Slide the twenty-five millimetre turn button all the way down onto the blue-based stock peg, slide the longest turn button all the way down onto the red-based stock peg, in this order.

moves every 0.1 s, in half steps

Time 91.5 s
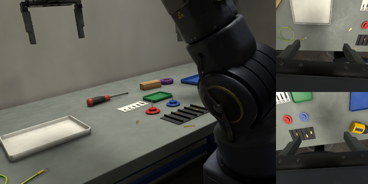C515 R551519480500600500585500553110e619452441 L453506415500600500585500553110e506454357

R502498499 L502498499500500500460
R508498502 L506504502500502500460
R515500506 L513512506500504500460
R531500517 L523526513500510500500
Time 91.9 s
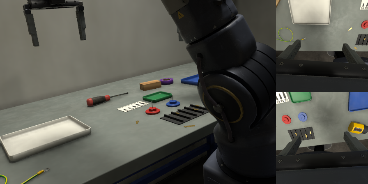C515 R553519481500600500585500553110e620452441 L455508416500600500586500551100e506453357

R548498528 L538544521500516500460
R559498535 L549560526500522500460
R561500536 L556568530502526501460
R552498531 L557574533502528501460
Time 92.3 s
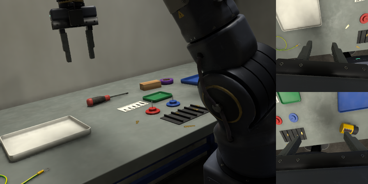C515 R565519489500600500585500553110e626452440 L465522422500600500593500536043e507453357

R534498520 L559572535500526500460
R516498509 L557574534500526500465
R508500502 L559576533500528500500
L557572533502526501500
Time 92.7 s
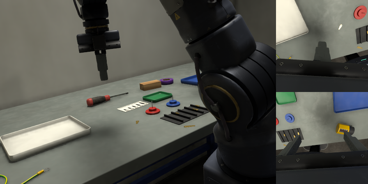C515 R568519491500600500585500553110e628452440 L478538430500600500599500516000e506454361

L559574533502526501500
L557574533500526500500
L555572532500526500500
L547564525500522500500
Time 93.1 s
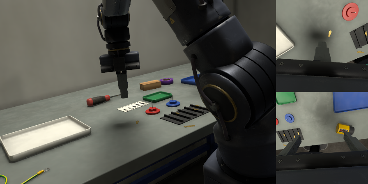C515 R568519491500600500585500553110e628452440 L490555437500600499600500497000e504456370

L538554521502518499500
L527548514502512499500
L520548510500508500500
L513542506500506500500
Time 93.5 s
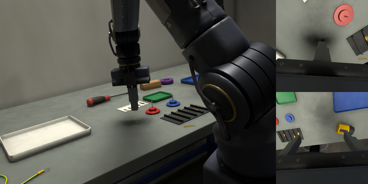C515 R568519491500600500585500553110e628452440 L495566441500600500599500488000e502459377

L506532502
L501518498
hold
hold
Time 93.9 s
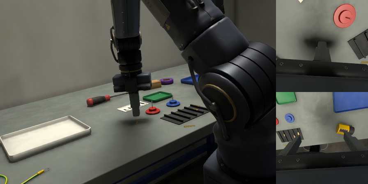C515 R568519491500600500585500553110e628452440 L495569441500600500599500487000e501461380

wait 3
R503498497
L502498499
R501498498
hold
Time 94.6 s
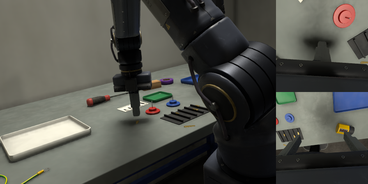C515 R569519490500600500585500553110e628451440 L496569441500600500599500487000e501461380

R501498498 L501498498
L501500498
L501506498
L501514498
L499518498
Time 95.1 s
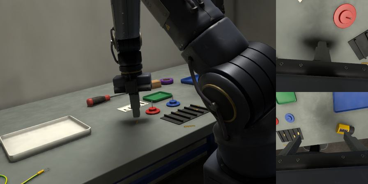C515 R569518490500600500585500553110e628451440 L496571441500600500599500487000e501461381

L499518498
L501514498
L502510499
L502504499500496500500
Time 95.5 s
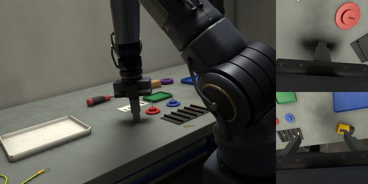C515 R569518490500600500585500553110e628451440 L495574440500600500599500487000e500462382

L504504495500492500500
L507504490500486500500
L511504484500480500500
L514504479500474500500
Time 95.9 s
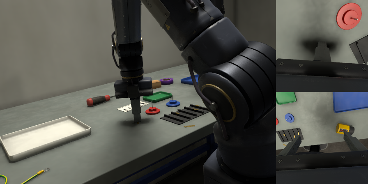C515 R569519490500600500585500553110e628451440 L496574439500600500600500497000e501461382

L515504475500468500500
L517504476500466500500
L517504478500466500500
L517504476498466499500
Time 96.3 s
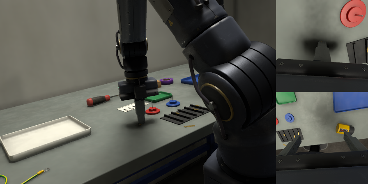C515 R569518490500600500585500553110e628451440 L499574435499600501598500522000e504459380

L515504475499466498500
L516506473501466498500
L516504473500466500500
L515504475498466499500
